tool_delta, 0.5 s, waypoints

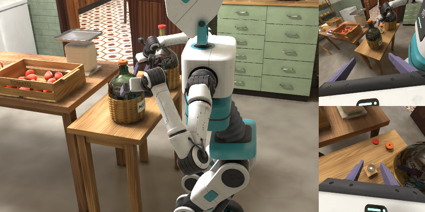R -148 831 2122, -33 82 48, 83 0 56, 64. L -108 634 1403, -27 55 79, 96 11 26, 128. Base. Camera 1693, -2 45 89, 100 5 0

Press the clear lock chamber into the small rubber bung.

R493502510500500500500 L500500500 B500500500
